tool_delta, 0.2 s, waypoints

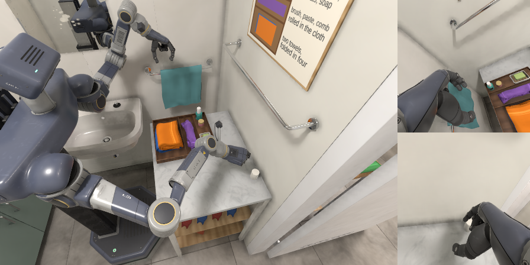R 187 732 515, 26 89 39, 95 -15 -29, 36, tips 15 11 124, 15 82 125, 6 43 74, -10 40 66, -21 39 60. L -173 438 887, 4 100 -9, -92 0 -40, 56, tips 15 -11 125, 24 -82 125, 7 -82 125, -10 -41 66, -21 -39 59. Base. Camera 850, -1 74 67, 100 1 0

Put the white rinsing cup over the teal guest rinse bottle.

R479532505491502509501t500500500i500501500m500501500r500500500l500500500 L500500500t500500500i500499500m500500500r500500500l500500500 B500500500
